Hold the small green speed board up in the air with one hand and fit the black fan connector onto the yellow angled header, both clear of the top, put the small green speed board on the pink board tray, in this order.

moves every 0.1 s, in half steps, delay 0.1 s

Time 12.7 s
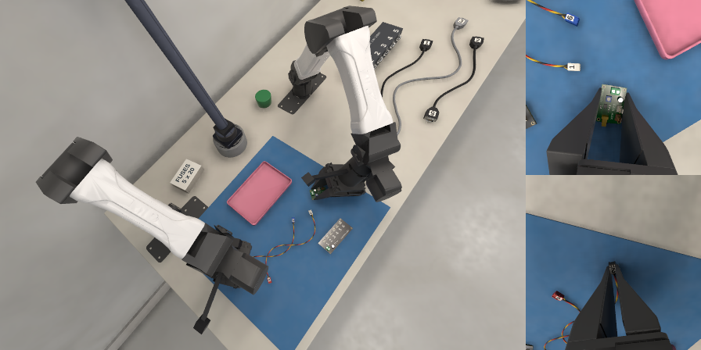C563 R456679263498600506403496523007 L510678320458591499484493598029

hold
hold
R503496498
R504496502
R506496506499502498500
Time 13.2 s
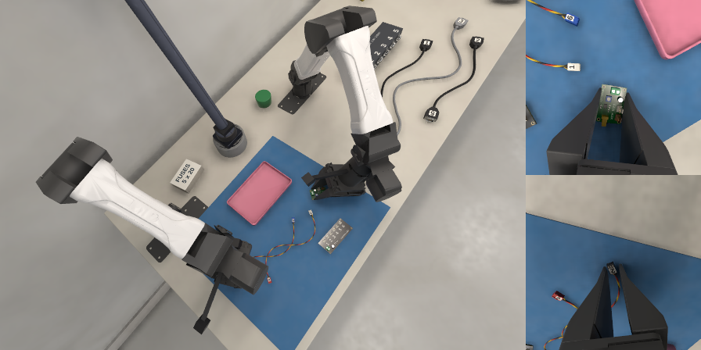C563 R456679263498600506403496523015 L510678320458591499484493598029

hold
hold
hold
R507496503
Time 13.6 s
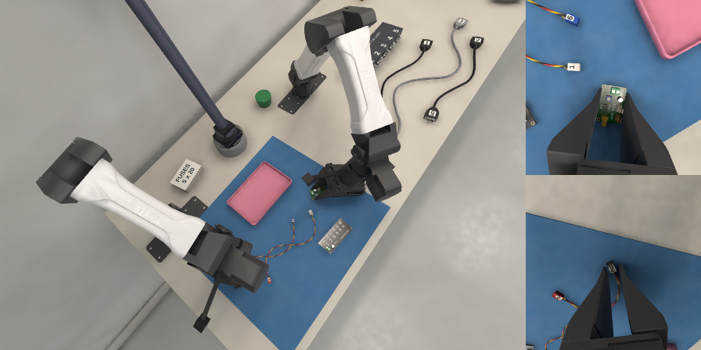C563 R456679263498600506403496524015 L510678320458591499484493598029

hold
R505496504
hold
hold
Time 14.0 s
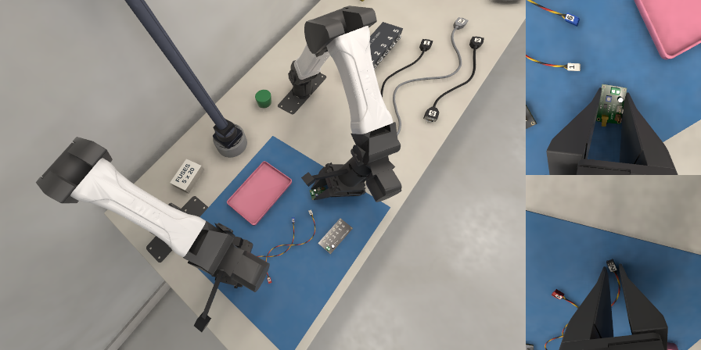C563 R456679264497600506403496524015 L510678320458591499484493598029

hold
R504494500
R503494498499500498494
hold
R506494498499500498496
hold
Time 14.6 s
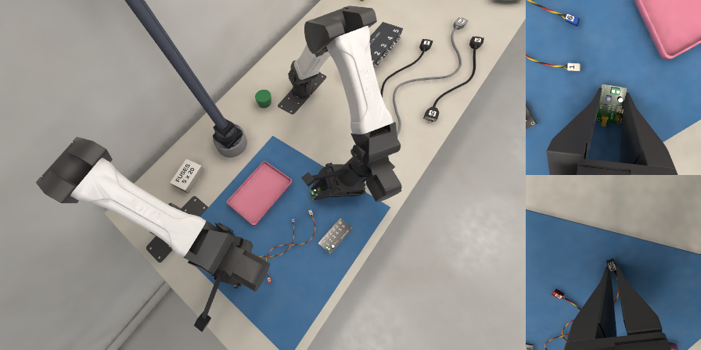C563 R456678264497600506403496524007 L510678320458591499484493598029

R505494497498500497497
hold
hold
R504496500499500498500
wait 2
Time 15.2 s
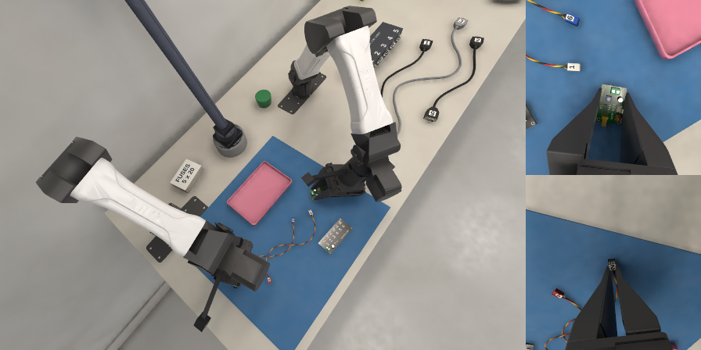C563 R456678264497600506403496524007 L510678320458591499484493598029

R506490498499498498500 L497480495494506499500
R506484498500494500500 L496450486482514497500
R506480501500490500500 L494440480463530495500
R503480505500488500500 L493442478445546492500
R494484513499488503500 L494446475433556488500
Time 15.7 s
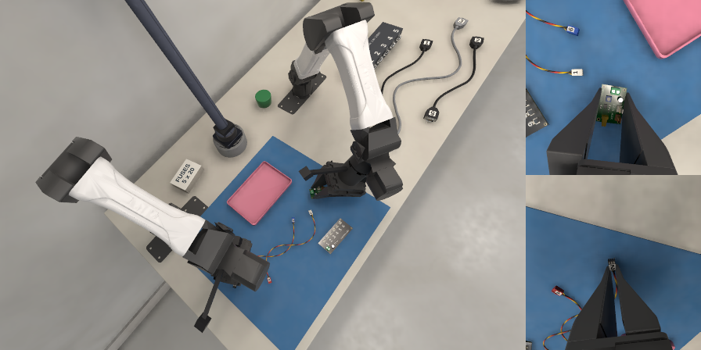C563 R456677264496600507402495520007 L510673319459591492498508600029

R488490518500488504500 L492452477431560485500
R481494519502488506500 L491458479431560482500
R478500521503490508500 L490462480435560480500
R475502523503490508500 L491462479435560477500
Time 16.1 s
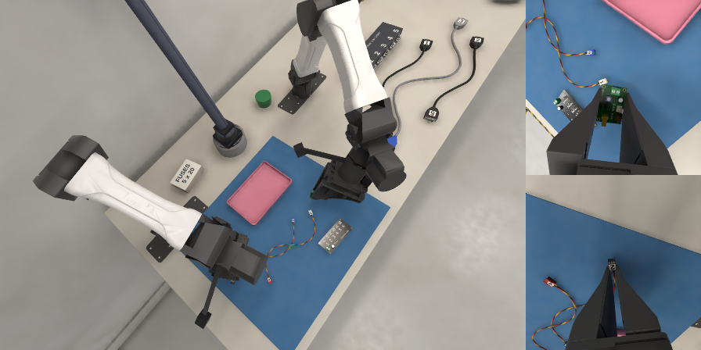C563 R454676267493599507401492515007 L509666314462587470534543584029

R478502521503490508500 L490462478433558474500
R481498519502490506500 L492460477434558471500
R482498516502490506500 L492458477434556468500
R480498517502490506500 L493458474434554464500
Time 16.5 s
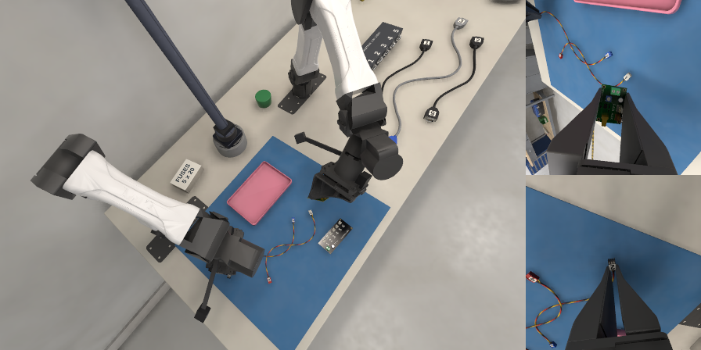C563 R451676270490599509401489510007 L509661310463579451565559547029

R480498517502490506500 L490460473433554462500
R481498519502490506500 L490462473435552461500
R483498518500490504500 L490462473435550458500
R483498518502490506500 L491462475434548457500
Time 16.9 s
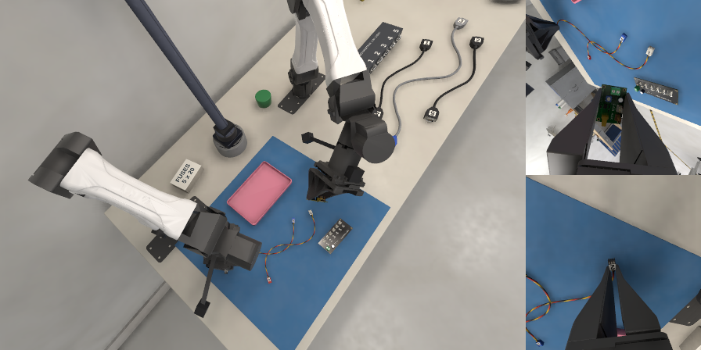C563 R449675273487599509401486506007 L509656306463566435586551503029

R480500517502490506500 L489462476435548454500
R481500519502490506500 L491464475434546452500
R481500519502490506500 L490464473433542451500
R483498518500490504500 L489464476434540450500
